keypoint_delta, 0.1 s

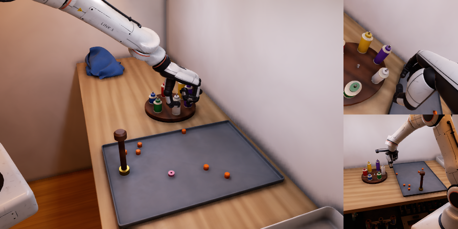R 49 515 882, 6 100 -6, 94 -4 34, 9, tips 25 45 155, 25 89 156, 9 61 101, -13 58 86, -31 55 79. Base. Camera 603, 0 53 85, 100 -1 0

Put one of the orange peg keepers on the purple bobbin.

R504524457497500512497500512t500500500i500500500m500500503r500499505l500501504 B500500500
